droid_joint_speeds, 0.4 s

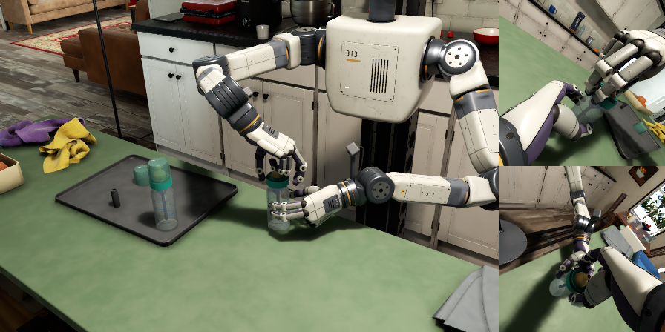R joints 87 24 -79 71 118 -81 -64, 569 -34 137, 0 1 -100, -35 94 1, 64, tips 15 8 124, 23 86 125, 6 87 125, -10 40 66, -21 39 59. L joints 32 31 -49 106 36 -24 90, 568 -31 69, 8 -96 -26, -100 -8 0, 47, tips 16 -17 124, 24 -78 126, 6 -79 126, -10 -43 56, -22 -41 51. Torso joints 619. Base. Camera 1406 463 686, -73 -50 -47, -55 84 -5

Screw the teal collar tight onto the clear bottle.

[0.00, 0.01, 0.00, 0.01, 0.00, 0.00, 0.00, 0.44, 0.001, 0.013, 0.000, 0.000, -0.012, 0.000, 0.000, -0.013, 0.000, 0.000, 0.000, 0.000, 0.000, 0.000, 0.000, 0.00, 0.00, 0.00, 0.00, 0.00, 0.00, 0.00, 0.67, 0.000, 0.000, 0.000, 0.000, 0.000, 0.000, 0.000, 0.000, 0.000, 0.000, 0.000, 0.000, 0.000, 0.000, 0.000, 0.000, 0.000, 0.000, 0.000]
